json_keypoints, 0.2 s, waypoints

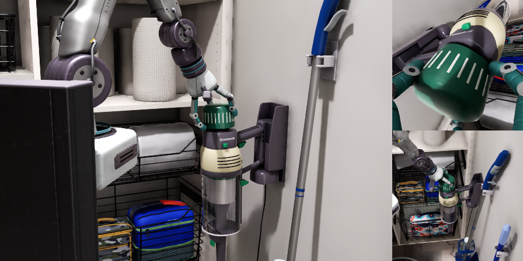R 339 -217 469, 40 -32 -86, 21 95 -25, 80, tips 0 -48 124, 40 23 123, -40 23 123. Camera -744 -443 658, 95 24 -20, 25 -97 1
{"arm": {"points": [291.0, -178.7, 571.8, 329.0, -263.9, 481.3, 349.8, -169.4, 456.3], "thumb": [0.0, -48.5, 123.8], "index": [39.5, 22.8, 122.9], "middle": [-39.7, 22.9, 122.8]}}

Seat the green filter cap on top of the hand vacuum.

{"arm": {"points": [291.3, -178.1, 568.6, 331.1, -256.2, 476.4, 348.9, -176.2, 455.1], "thumb": [-1.0, -44.1, 124.5], "index": [34.5, 18.8, 122.9], "middle": [-29.2, 10.6, 121.8]}}
